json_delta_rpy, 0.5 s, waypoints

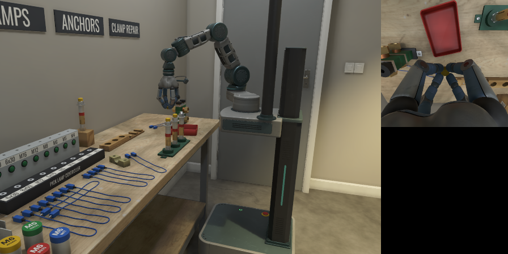R 455 105 146, 1 0 -100, 70 72 0, 16, tips 0 -16 157, 18 0 157, 0 19 157, -17 0 157. Base. Camera -161 1585 452, 30 -92 -26, -95 -32 1

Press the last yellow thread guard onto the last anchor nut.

{"arm": {"position": {"x": -95.6, "y": 113.3, "z": 36.9}, "rotation": {"roll": 0.1, "pitch": 0.3, "yaw": 0.0}, "grip": 0.01, "thumb": {"thumb_x": 0.0, "thumb_y": 6.6, "thumb_z": -3.1}, "index": {"index_x": -11.1, "index_y": 0.0, "index_z": -5.3}, "middle": {"middle_x": 0.0, "middle_y": -12.9, "middle_z": -6.2}, "ring": {"ring_x": 12.0, "ring_y": 0.0, "ring_z": -6.2}}, "base": {"forward": 0.2, "left": 0.0, "turn_left": 0.0}}
